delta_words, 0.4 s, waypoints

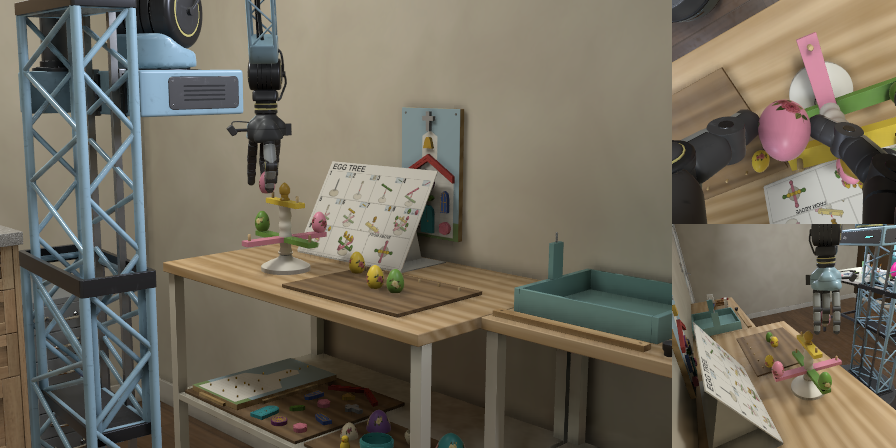R -180 274 2322, 0 100 0, -22 0 98, 38, tips 0 -32 176, 30 96 176, 0 29 178, -30 96 176. Camera 527, 0 16 99, 100 1 0

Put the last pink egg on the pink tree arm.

R left 35 down 77 away 27 ccw 8 close 15t500504499i500500500m500492498r500500500
